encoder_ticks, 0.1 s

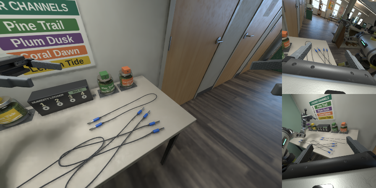R joints 18 47 38 125 -60 90 -18, 327 -258 1133, 40 89 -23, 91 -41 0, 110. L joints 21 46 31 110 -52 98 -27, 345 284 1113, 19 -96 -19, -97 -22 11, 110. Torso joints 345. Base. Camera 127 5 1229, 78 5 -63, 6 -100 0
2256,2579,2483,3473,1369,3072,1843,110,2289,2576,2397,3300,1455,3158,1738,110,345,0,0,2048

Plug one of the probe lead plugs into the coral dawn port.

2258,2580,2479,3473,1367,3070,1844,110,2286,2575,2400,3301,1455,3158,1738,110,345,0,0,2055
